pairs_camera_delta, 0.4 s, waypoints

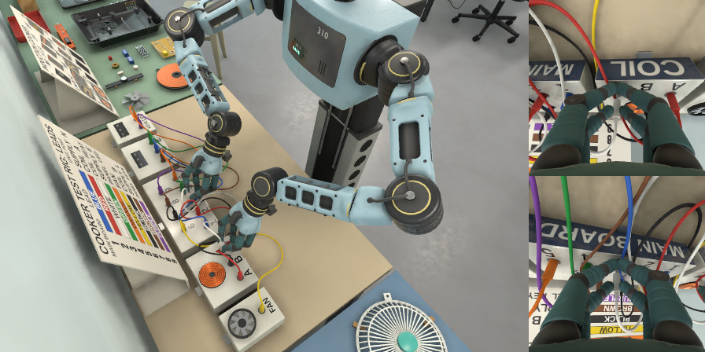R -197 46 1002, -42 82 38, 74 55 -37, 0, tips 18 -4 131, 19 8 131, -19 11 132, -19 -12 132. L -91 171 915, -47 70 53, 51 71 -48, 0, tips 19 7 130, 19 -6 130, -19 -12 131, -19 11 131. Base. Camera 912, 4 -60 -80

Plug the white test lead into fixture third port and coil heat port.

R: position x=+0 y=+1 z=+2 rotation rx=+0.1 ry=+0.0 rz=+0.0 thumb thumb_x=+0 thumb_y=+4 thumb_z=-2 index index_x=+0 index_y=-7 index_z=-3 middle middle_x=+0 middle_y=-8 middle_z=-3 ring ring_x=+0 ring_y=+9 ring_z=-3 | L: position x=+1 y=+2 z=+2 thumb thumb_x=+0 thumb_y=-2 thumb_z=-1 index index_x=+0 index_y=+4 index_z=-2 middle middle_x=+0 middle_y=+8 middle_z=-3 ring ring_x=+0 ring_y=-8 ring_z=-3 | base forward=+0 left=+0 turn_left=+0.0
